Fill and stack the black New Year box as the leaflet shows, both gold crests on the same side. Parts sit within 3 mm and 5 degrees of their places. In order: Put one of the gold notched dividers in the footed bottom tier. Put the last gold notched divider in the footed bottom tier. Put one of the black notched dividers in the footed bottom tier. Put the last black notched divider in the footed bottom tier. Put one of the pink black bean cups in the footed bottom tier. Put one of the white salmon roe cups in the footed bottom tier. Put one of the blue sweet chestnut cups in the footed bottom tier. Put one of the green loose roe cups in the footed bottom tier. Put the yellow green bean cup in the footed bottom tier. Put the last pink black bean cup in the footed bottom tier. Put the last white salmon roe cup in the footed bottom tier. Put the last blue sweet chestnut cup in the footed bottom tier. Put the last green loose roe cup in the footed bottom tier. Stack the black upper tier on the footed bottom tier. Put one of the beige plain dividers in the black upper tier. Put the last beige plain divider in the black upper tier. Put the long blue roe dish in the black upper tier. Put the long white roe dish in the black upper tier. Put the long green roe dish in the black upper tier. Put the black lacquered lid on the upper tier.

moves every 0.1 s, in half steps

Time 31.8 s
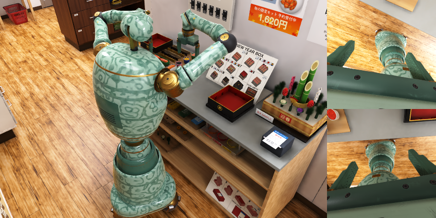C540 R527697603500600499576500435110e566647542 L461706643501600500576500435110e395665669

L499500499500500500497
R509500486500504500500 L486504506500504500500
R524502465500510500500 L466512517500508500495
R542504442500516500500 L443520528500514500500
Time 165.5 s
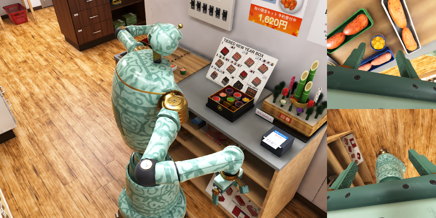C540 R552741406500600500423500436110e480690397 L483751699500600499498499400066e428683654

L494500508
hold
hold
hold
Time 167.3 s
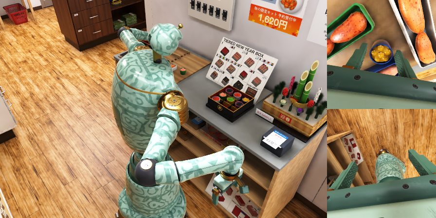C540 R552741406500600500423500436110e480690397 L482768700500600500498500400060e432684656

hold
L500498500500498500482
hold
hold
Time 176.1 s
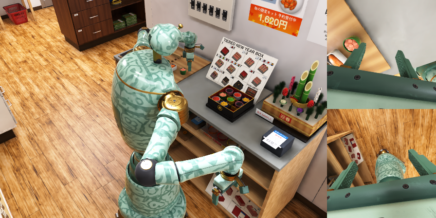C540 R552741406500600500423500436110e480690397 L533751661500600500500500400065e460689662

L450502591500502500500
L458502575
L470500555501502501500
L484498530
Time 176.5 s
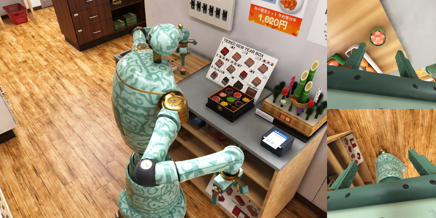C540 R552741406500600500423500436110e480690397 L523751678500600500498500400065e453688662

hold
L499500501
hold
L500504500501500499497
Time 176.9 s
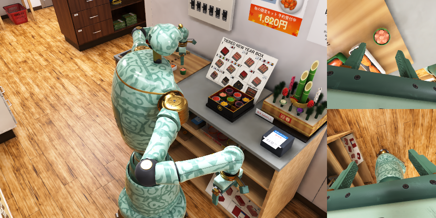C540 R552741406500600500423500436110e480690397 L523751679500600500498500400063e453688662

L503524500501506499500
L504546501500512500500
L503562503500512500500
L501568501500508500500
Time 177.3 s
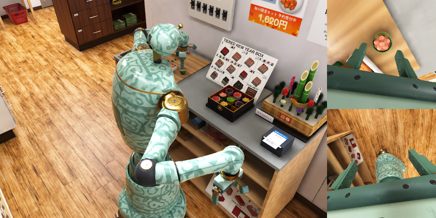C540 R552741406500600500423500436110e480690397 L523762679500600500491500400062e454690662

L500554500500504500500
L500534500500502497497
L500516500501500499497
hold
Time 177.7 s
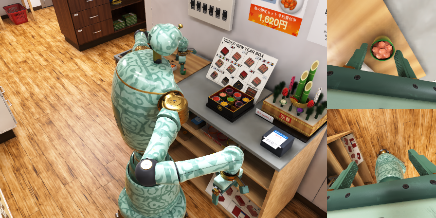C540 R552741406500600500423500436110e480690397 L523768679500600500490500401059e456692662

L500500500500500500500
L499500501500500500483
hold
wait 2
L499498499500500500495
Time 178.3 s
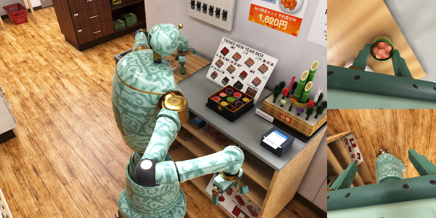C540 R552741406500600500423500436110e480690397 L523768680500600501490501401046e456692662

hold
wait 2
L500500500
L500496500
L503474497500502500500
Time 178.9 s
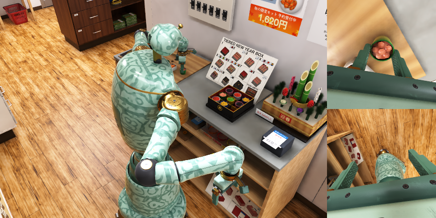C540 R552741406500600500423500436110e480690397 L523768679500600501490501401046e456692662

L507450490500504500500
L522440465500514500500
L537446441500524500500
L552462424499530501500
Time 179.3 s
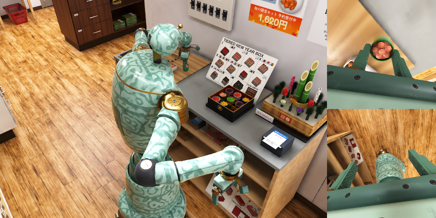C540 R551741406500600500423500436110e480690397 L529756670501600501477501403046e457690662

L557478416499534501500e551498503
L560486410500536500500e559502501
L560486410500536500500e562506498
L559488409497536500500
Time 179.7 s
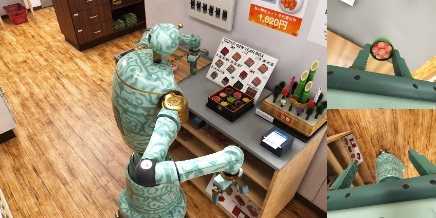C540 R551741406500600500423500436110e480690397 L543753651500600501452501412046e469691662

L559486412499536499500
L557488413500536500500
L559486412500536500500
L559486412500536500500
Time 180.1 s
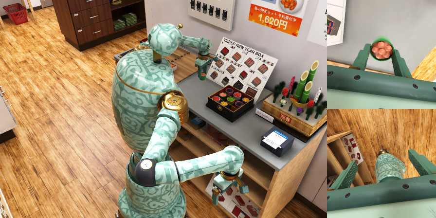C540 R552741406500600500423500436110e480690397 L555750632500600501430500429046e486693659

L557486413499536499500
L559486412499536499500
L557486413500536500500
L557488413500536500500
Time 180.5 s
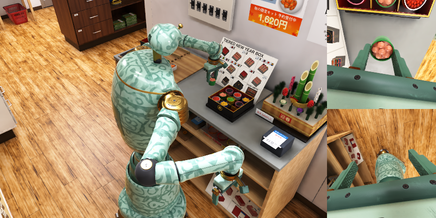C540 R552741406500600500423500436110e480690397 L568747613499600501413500451046e504693651

L559488412499536499500
L559486412500534497500
L559484414500534497500
L559486412499536499500
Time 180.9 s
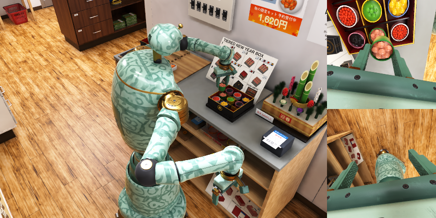C540 R552741406500600500423500436110e480690397 L581745593500600500403500475046e521693638

L560486410499536499500
L560486413500536497500
L556486417500534497500
L546488433500528497500
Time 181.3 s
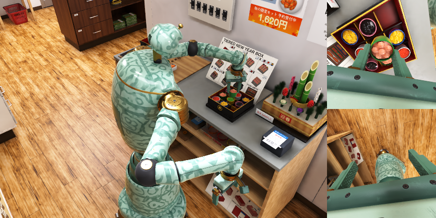C540 R552741406500600500423500436110e480690397 L592743576499600500400499499046e534692619

L533492451500520497500
L519496476
L507498493
hold
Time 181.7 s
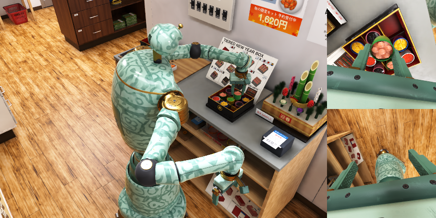C540 R552741406500600500423500436110e480690397 L597742570500600500400500508046e538692611

L499498501500500500500
L497500500
L490514490
L482530479
L473544470
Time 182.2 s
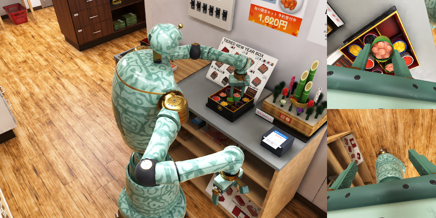C540 R552741406500600500423500436110e480690397 L595745567500600501400500508046e537694611

L469556466
L480558477
L492554491
L497544500
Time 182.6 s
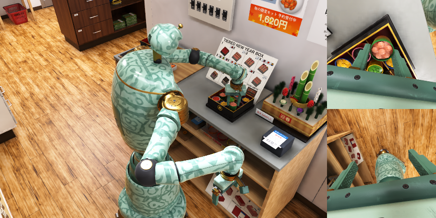C540 R552741406500600500423500436110e480690397 L591757563500600501400500508046e536702610

L499536501
L500528500
L500522500
L500510500500502500500
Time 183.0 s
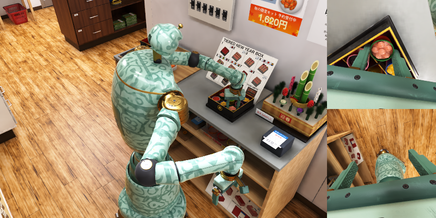C540 R552741406500600500423500436110e480690397 L591764563500600500400500508046e536706609

hold
hold
hold
L497500497
hold
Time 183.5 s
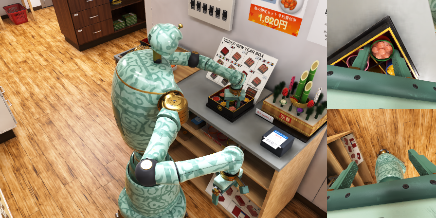C540 R552741406500600500423500436110e480690397 L591764562500600500400500509046e536706609

L497502497500500500510
L499502499500500500505
hold
hold
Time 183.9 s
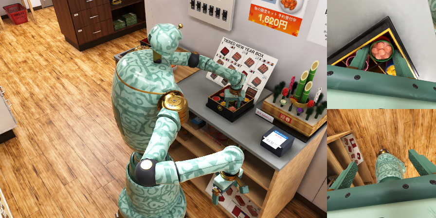C540 R552741406500600500423500436110e480690397 L591764562500600501400500509051e536706609

hold
hold
hold
L499474501
L497446503500498500500
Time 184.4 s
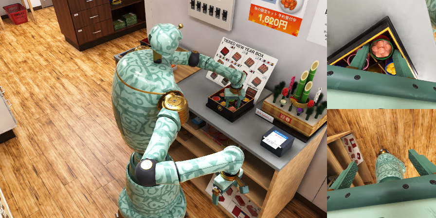C540 R552741406500600500423500436110e480690397 L591761562500600501400500509051e536705609

L488428520500490500500
L476426541499482501500
L463452562499472501500
L455482574501464501500
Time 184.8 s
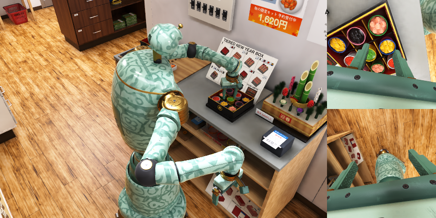C540 R552741406500600500423500436110e480690397 L585748572501600500400501492051e533696620

L451498579501462501500
L451500582500462503500
L452500580499464501500
L451500582499462501500
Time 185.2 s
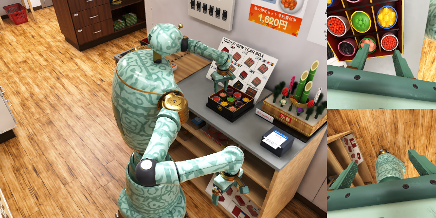C540 R552741406500600500423500436110e480690397 L575748589501600500406501465051e522694636

L451502582500462503500
L451502582501462501500
L450500580501462501500
L450500580500462503500
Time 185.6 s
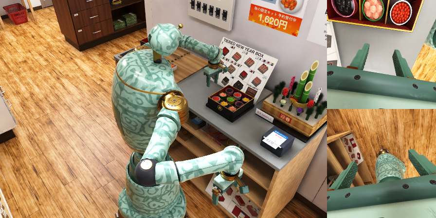C540 R552741406500600500423500436110e480690397 L565749607501600500420501440051e508692649

L451500582499462501500
L452500580500462500500
L452500580501462501500
L453500577501464501500
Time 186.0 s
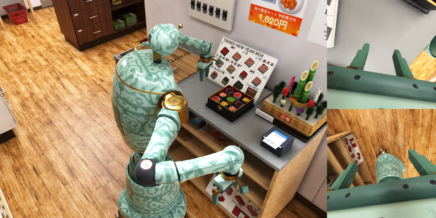C540 R552741406500600500423500436110e480690397 L554749624501600500440500420051e492690657

L454500579500464500500
L452502580500462500500
L453500577500462503500
L453500577500464503500
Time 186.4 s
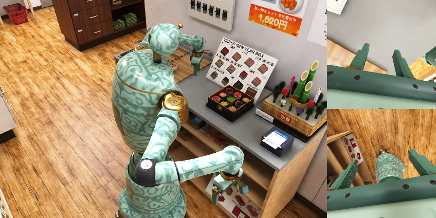C540 R551741406500600500423500436110e480690397 L545749640500600500462500407051e476689662

L455500577500464500500
L454500579500464500500
L452500580501462501500
L452500580501462501500
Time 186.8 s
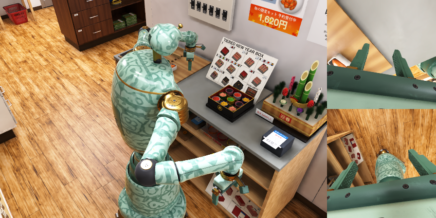C540 R551741406500600500423500436110e480690397 L534749659500600500493500400051e463688662

L454500579500464500500
L454500579501464499500
L454500579503464500500
L452500580501462501500
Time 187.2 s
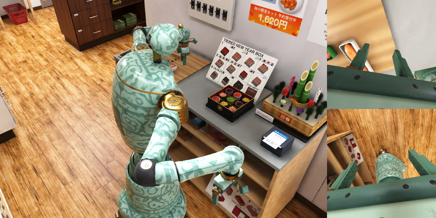C540 R551741406500600500423500436110e480690397 L524749676500600500520500402051e454687662

L452500580500462500500
L454500579500462500500
L454498579501462501500
L452498580501464501500
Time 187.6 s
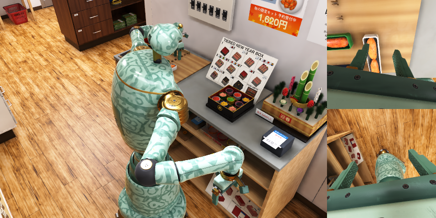C540 R552741406500600500423500436110e480690397 L513749694500600500547500412051e449687661

L454500579501464499500
L455500574501464499500
L463500562503470500500
L476500544501480501500
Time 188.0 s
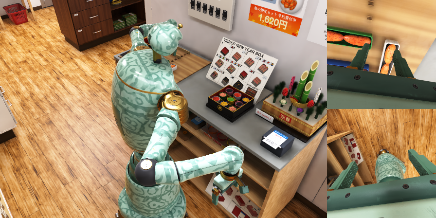C540 R551741406500600500423500436110e480690397 L504749708500600500567500426051e449687661

L487500524501490501500
hold
hold
hold
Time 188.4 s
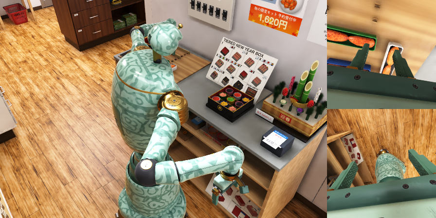C540 R552741406500600500423500436110e480690397 L503749710500600500569500428051e450687661

hold
hold
B500504500
L500498500 B500512500
B500521500
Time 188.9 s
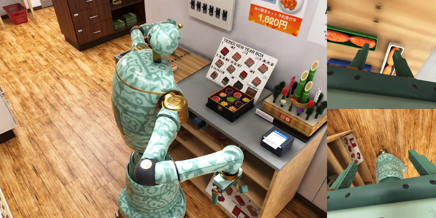C540 R551742406500600500423500436110e479690399 L503749711500600501569501427051e449687663

B501529500
B501536500
B501542500
B501547500
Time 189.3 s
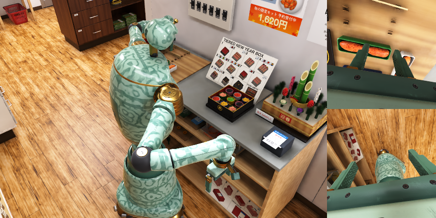C540 R546741422500600500423500436110e474690413 L498749726500600501569501427051e445687678

B501550499
B501553499
B501555500
B501552500
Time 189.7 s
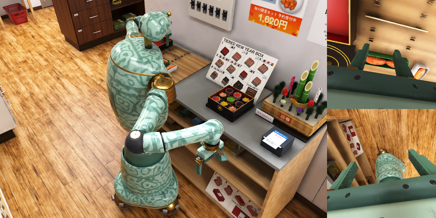C540 R538741444500600500423500436110e467690435 L491749748500600500569500427051e437687699

L500500500 B501549499
B501546499
B501539500
B501534500
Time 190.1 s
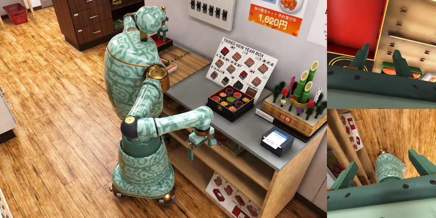C540 R532741462500600500423500436110e460690454 L485749767500600500569500427051e432687718

B500526500
B500517500
B500508500
hold
